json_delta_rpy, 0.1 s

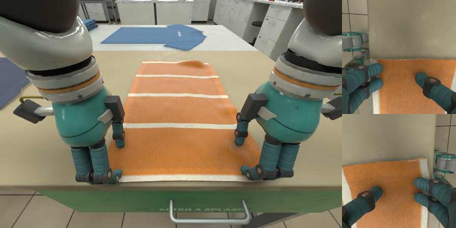R 326 -144 210, 0 0 -100, -100 -1 0, 43, tips 0 -32 146, 12 29 146, -12 29 146. L 321 105 210, 0 -1 -100, 100 0 0, 44, tips 0 31 145, 12 -30 146, -12 -30 146. Base. Head 0 43. Camera 191 0 438, 73 0 -68, 0 -100 0

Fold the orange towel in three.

{"right": {"position": {"x": 0.6, "y": -0.2, "z": -0.3}, "grip": 0.29, "thumb": {"thumb_x": 0.0, "thumb_y": 2.9, "thumb_z": -0.1}, "index": {"index_x": 0.0, "index_y": -3.0, "index_z": 0.1}, "middle": {"middle_x": 0.0, "middle_y": -3.0, "middle_z": 0.2}}, "left": {"position": {"x": 0.4, "y": 0.0, "z": 0.1}, "grip": 0.29, "thumb": {"thumb_x": 0.0, "thumb_y": -2.4, "thumb_z": 0.0}, "index": {"index_x": 0.0, "index_y": 2.6, "index_z": -0.1}, "middle": {"middle_x": 0.0, "middle_y": 2.3, "middle_z": -0.1}}}
